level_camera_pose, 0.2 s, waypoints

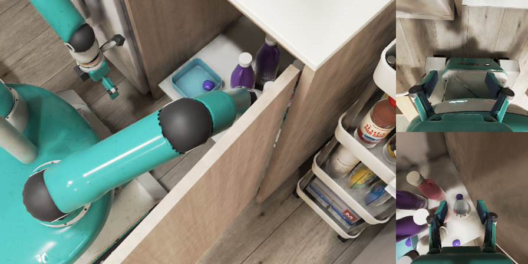R 211 1093 494, 62 75 24, 35 0 -94, 63. L -309 1095 587, 0 100 0, 68 0 -74, 96. Camera 1432, -3 93 37, 100 4 0
R553773373562575524535500406063 L423774397500600500568500426096

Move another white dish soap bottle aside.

R553777374562575524535500406063
